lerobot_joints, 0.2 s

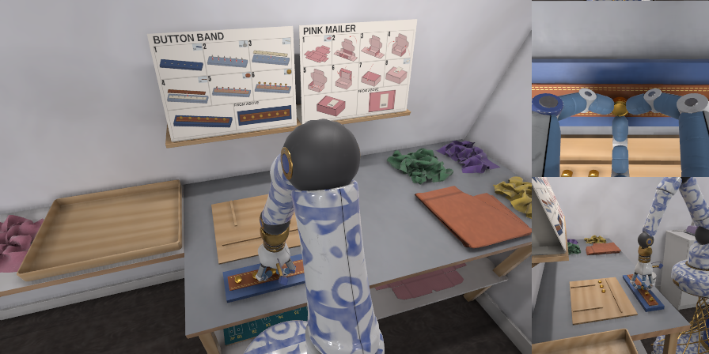R joints 1 28 2 132 -4 20 -55, 395 7 34, 0 0 -100, 51 86 0, 16, tips 0 -16 131, 14 8 131, -14 8 131. Torso joints 496. Base. Head -15 41. Camera 21 130 769, 73 -19 -66, -26 -97 0
{"j1.pos": 0.8, "j2.pos": 28.1, "j3.pos": 2.4, "j4.pos": 131.9, "j5.pos": -3.8, "j6.pos": 20.2, "j7.pos": -54.5, "grip.pos": 11, "thumb_x.pos": 0.0, "thumb_y.pos": -16.5, "thumb_z.pos": 131.1, "index_x.pos": 13.9, "index_y.pos": 7.8, "index_z.pos": 131.2, "middle_x.pos": -14.0, "middle_y.pos": 7.8, "middle_z.pos": 131.4, "t1.pos": 496.4, "forward.pos": 0.0, "left.pos": 0.0, "turn_left.pos": 0.0, "pan.pos": -14.8, "tilt.pos": 41.4}

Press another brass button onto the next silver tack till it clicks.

{"j1.pos": 0.7, "j2.pos": 28.3, "j3.pos": 2.4, "j4.pos": 131.8, "j5.pos": -3.9, "j6.pos": 20.1, "j7.pos": -54.5, "grip.pos": 16, "thumb_x.pos": 0.0, "thumb_y.pos": -20.5, "thumb_z.pos": 131.1, "index_x.pos": 16.6, "index_y.pos": 9.6, "index_z.pos": 131.4, "middle_x.pos": -16.5, "middle_y.pos": 9.5, "middle_z.pos": 131.5, "t1.pos": 495.9, "forward.pos": 0.2, "left.pos": 0.0, "turn_left.pos": 0.0, "pan.pos": -14.8, "tilt.pos": 41.4}
